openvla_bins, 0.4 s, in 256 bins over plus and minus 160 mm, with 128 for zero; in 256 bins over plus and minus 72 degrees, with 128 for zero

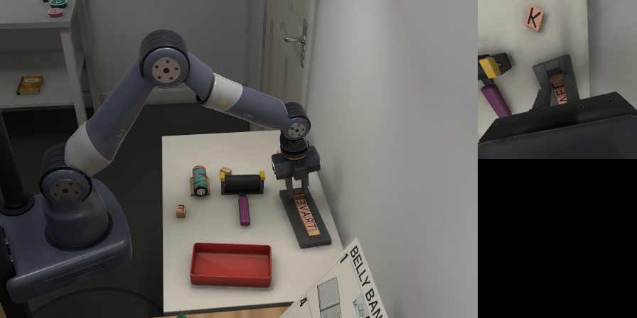R 151 82 1444, 11 76 64, 97 -22 9, 27. Base. Camera 1000, 1 -78 -62

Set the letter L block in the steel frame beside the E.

128 130 129 126 123 135 37 128 128 128
